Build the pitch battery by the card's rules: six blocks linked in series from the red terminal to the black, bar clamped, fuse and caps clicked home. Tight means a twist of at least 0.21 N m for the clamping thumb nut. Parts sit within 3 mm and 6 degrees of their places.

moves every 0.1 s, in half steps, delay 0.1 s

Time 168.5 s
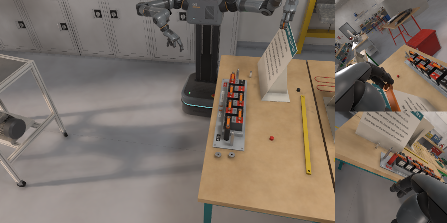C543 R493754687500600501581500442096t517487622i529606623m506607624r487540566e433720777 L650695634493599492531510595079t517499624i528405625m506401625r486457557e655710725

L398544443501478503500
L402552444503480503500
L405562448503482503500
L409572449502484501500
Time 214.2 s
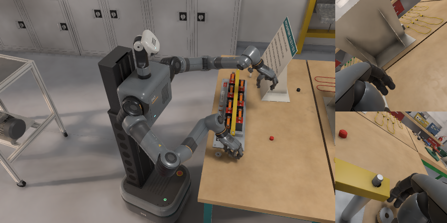C543 R563797483499600500582501442048t517513624i526578625m506578625r487540567e483741429 L620753564501600499402501522052t516488624i527419624m506419625r487460566e539750626

R500514500t500504500i499495500m500495500
R500508500t500504500i499494500m500495500
Rt500505500i499494500m500494500
Rt500505500i499494500m500495500
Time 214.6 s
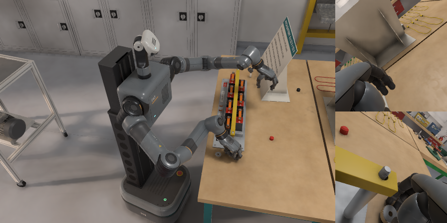C543 R563800484499600501582501442035t517519624i526570625m506571625r487540567e483743429 L620753564501600499402501522052t516488624i527419624m506419625r487460566e539750626

Rt500505500i499494500m500494500
Rt500505500i499494500m500494500
Rt500506500i499494500m500494500
Rt500505499i500497499m500498499
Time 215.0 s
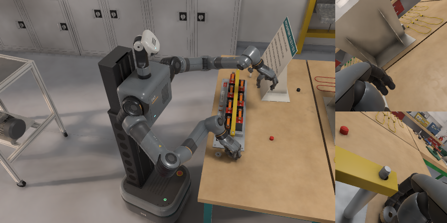C543 R563800484499600501582501442025t517523624i525564625m506564625r487540567e482743429 L620753564501600499402501522052t516488624i527419624m506419625r487460566e539750626

Rt501512497i500495498m500496498r500500498
Rt501519495i499492497m500493496r500500497
Rt502520495i499491497m500492496r500500497
R498496499t502520495i499489497m500490496r500500497
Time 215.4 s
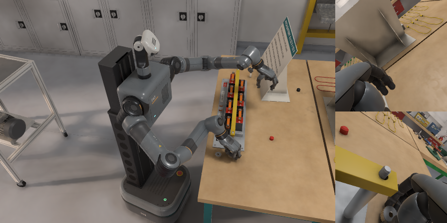C543 R563800484499600501582501442023t517525624i525564625m506564625r487540564e482743429 L620753564501600499402501522052t516488624i527419624m506419625r487460566e539750626

R498480499r500500497
R500458500r500500497
R501430503498498499500r500500497e508464492
R500408509500494500500e511454494
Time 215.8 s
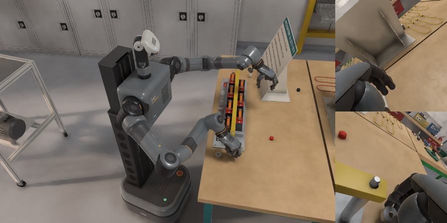C543 R563796483499600501582501442022t517525624i525563625m506564625r487540561e482741429 L620753564501600499402501522052t516488624i527419624m506419625r487460566e539750626

R503398519500488500500r500501497e511456496
R504398530500480500500e516454503
R506414551500468500500
R507436564500458500500r500501499
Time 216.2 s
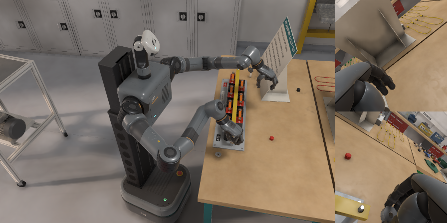C543 R564773488500600500588500452022t517525624i525563625m506564625r487541557e485731428 L620753564501600499402501522052t516488624i527419624m506419625r487460566e539750626

R508468562500458500500
R505490548500468500500
R503500528500482500500
hold
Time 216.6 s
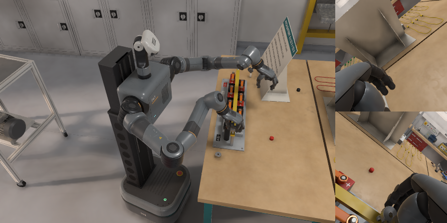C543 R565767500499600500597500477022t517525624i525563625m506564625r487542557e489728430 L620753564501600499402501522052t516488624i527419624m506419625r487460566e539750626

hold
hold
R499508502
R500514504
R501518503
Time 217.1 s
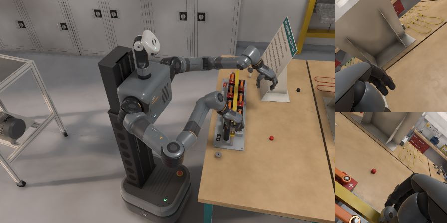C543 R565767501500600500598500479022t517525624i525563625m506564625r487542557e489728431 L620753564501600499402501522052t516488624i527419624m506419625r487460566e539750626

R503518499
R503518497
R503514497
R501508498
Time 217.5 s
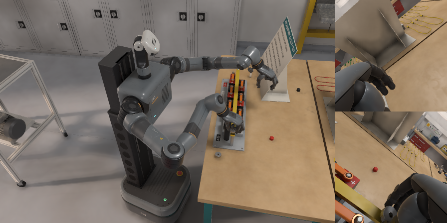C543 R566771501500600500598500479022t517525624i525563625m506564625r487542557e489730431 L620753564501600499402501522052t516488624i527419624m506419625r487460566e539750626

hold
hold
R502506496t502515497i499492498m500493498r500501500 Lt501502500i500497500m500497500
R502504496t501505499i500497499m500498499r500501500 Lt501503500i500496500m500496500
Rt500499500i500501500m500501500r500499500
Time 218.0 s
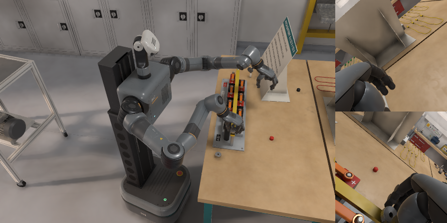C543 R566771501500600500598500479022t517524624i525563625m506564624r487542557e489730431 L619753564501600499402501522052t516488624i527419624m506419625r487460566e539750626

R500502496t500499500i500501500r500499500 L498498495500504500500t500502500
Rt500499500i500502500m500502500 L481490479500518500500
R499496497t500499500i500503500m500503500 L462482457500536500500
R499480497t500496500i501507500m500507500r500500502 L439474434500556500500
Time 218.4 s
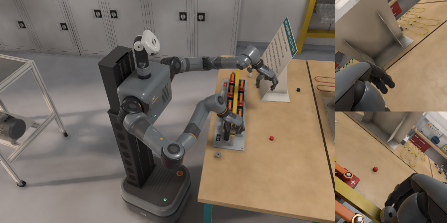C543 R566772501499600500598501479027t517522624i525565625m506565625r487542557e489730431 L618752563501600499404501527059t517491624i527415624m506415625r487460566e539750626

R501460494t499490499i501513500m500511500r500499505e500476496 L425468417500572500500
R499442478500498500500t500487499i502516500m500515500r500499505e492464488 L419468410500580500500
R499428458500496500500i501513500m500513500r500499506 L416472409499582502500
R497424437502496501500t500496500r500499505 L414476408499584502500
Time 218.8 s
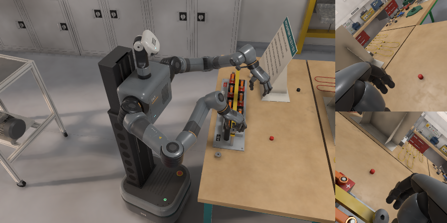C543 R566764499500600500598500479048t517513623i526578625m506577625r487541561e488726429 L603746547501600500428501569059t517491624i527415624m506415625r487460566e541750623

R497420422502494501500 L415480406499584502500
R496422413500494500500r500500502 L415488406499584502500
R497424411500494500500 L416496407499582502500
R496428409500494500500 L416504407497582501500
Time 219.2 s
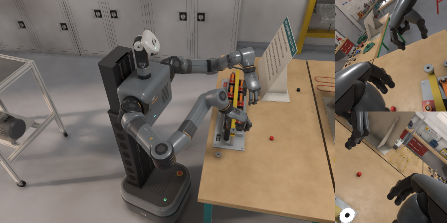C543 R566749485500600501598501482060t517508623i527585625m506585625r487540566e479719422 L587742530501600500473500596059t517491624i527415624m506415625r487460566e548749613

R497432407500494500500 L416514407497582501500
R495440406499494502500e454470480 L416526409499582502500e520510408
R497448411500494500500 L418538412500580500500e513512405
R497468431500496500500 L425556417500574500500
